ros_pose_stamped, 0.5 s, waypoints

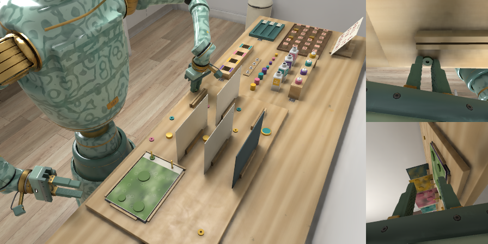R 281 -319 83, 89 42 -17, -15 -8 -99, 40. L 308 324 31, -21 6 -98, -26 -97 0, 17. Base. Camera 820 -576 813, -39 61 -69, 86 52 -3
right_pose: {position: {x: 0.2807, y: -0.3192, z: 0.0832}, orientation: {x: -0.647, y: 0.407, z: -0.347, w: 0.544}}
right_gripper: {position: 0.0404}
left_pose: {position: {x: 0.3085, y: 0.3241, z: 0.0309}, orientation: {x: -0.986, y: 0.128, z: 0.108, w: 0.015}}
left_gripper: {position: 0.0169}
base: {forward: 0.0000, left: 0.0000, turn_left: 0.000}

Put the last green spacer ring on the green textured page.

right_pose: {position: {x: 0.2808, y: -0.3191, z: 0.0833}, orientation: {x: -0.647, y: 0.407, z: -0.347, w: 0.544}}
left_pose: {position: {x: 0.3195, y: 0.2929, z: 0.0725}, orientation: {x: -0.986, y: 0.128, z: 0.109, w: 0.015}}
left_gripper: {position: 0.0129}
base: {forward: 0.0001, left: 0.0000, turn_left: 0.000}
